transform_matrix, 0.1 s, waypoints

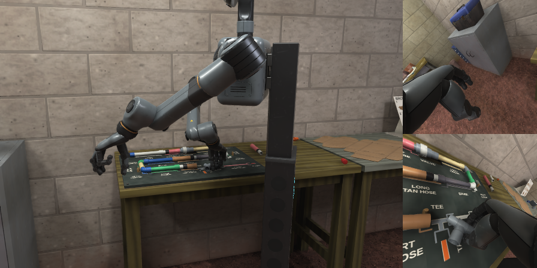R 191 -121 31, 0 0 -100, -24 -97 1, 19, tips 16 27 123, 25 63 125, 6 64 124, -13 40 63. L 385 456 184, 0 1 -100, -99 -14 0, 56, tips 16 -11 123, 27 -83 124, 6 -83 124, -13 -40 67. Base. Camera -176 1362 543, 28 -93 -23, -96 -28 0
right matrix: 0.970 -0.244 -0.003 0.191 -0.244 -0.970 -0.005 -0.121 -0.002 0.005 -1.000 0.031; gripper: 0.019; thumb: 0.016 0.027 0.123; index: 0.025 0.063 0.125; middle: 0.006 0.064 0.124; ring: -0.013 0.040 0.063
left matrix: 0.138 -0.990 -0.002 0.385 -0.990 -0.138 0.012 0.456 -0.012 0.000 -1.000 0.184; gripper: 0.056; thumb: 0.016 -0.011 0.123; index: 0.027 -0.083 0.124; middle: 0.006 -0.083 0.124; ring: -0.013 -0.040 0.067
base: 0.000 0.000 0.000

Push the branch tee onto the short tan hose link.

right matrix: 0.996 -0.094 -0.003 0.200 -0.094 -0.996 -0.003 -0.131 -0.002 0.003 -1.000 0.075; gripper: 0.005; thumb: 0.021 0.059 0.111; index: 0.024 0.046 0.119; middle: 0.006 0.050 0.117; ring: -0.013 0.042 0.057
left matrix: 0.138 -0.990 -0.001 0.385 -0.990 -0.138 0.012 0.456 -0.012 0.000 -1.000 0.184; gripper: 0.057; thumb: 0.017 -0.010 0.124; middle: 0.006 -0.084 0.124
base: 0.000 0.000 -0.001
